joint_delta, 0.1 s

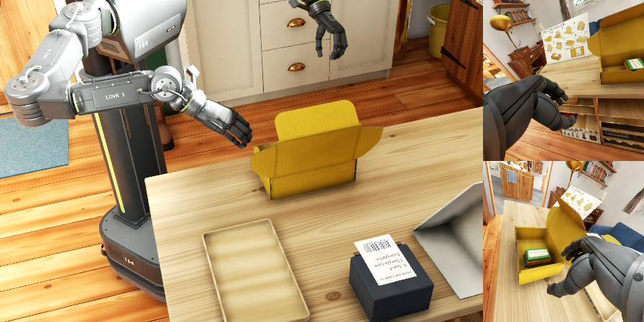R joints 75 68 -76 112 69 -47 50, 547 -215 164, 7 37 -93, 99 10 12, 59, tips 13 4 104, 18 75 106, 3 75 106, -11 75 102, -23 77 91. L joints 61 66 -59 112 69 -52 45, 548 224 165, 7 -37 -93, -99 10 -12, 31, tips 12 -17 104, 18 -60 105, 3 -61 105, -11 -61 102, -23 -62 92. Torso joints 671. Base. Camera 1203 -1019 896, -49 61 -62, 81 58 -7

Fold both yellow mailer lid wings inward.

R500500500499501500499501t500500500r500500500l500499500 L500500500500499500501499t500500500i500500500l500500500 B526557431
